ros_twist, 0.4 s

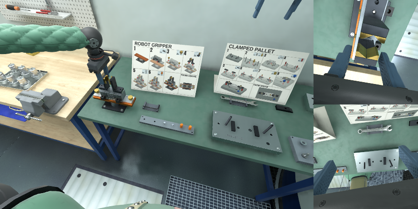R 860 -349 1329, 0 0 -100, 0 -100 0, 110. L 687 368 1057, 0 2 -100, -99 11 0, 48. Base. Head 8 49. Camera 141 12 1550, 64 10 -76, 15 -99 0

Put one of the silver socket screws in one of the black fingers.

right_twist: {linear: {x: 0.000, y: 0.001, z: 0.000}, angular: {x: 0.00, y: 0.00, z: 0.00}}
right_gripper: {position: 0.110}
left_twist: {linear: {x: -0.016, y: -0.042, z: 0.072}, angular: {x: -0.01, y: 0.01, z: 0.13}}
left_gripper: {position: 0.048}
cmd_vel: {linear: {x: 0.000, y: 0.000}, angular: {z: 0.000}}
head: {pan: 0.00, tilt: 0.00}
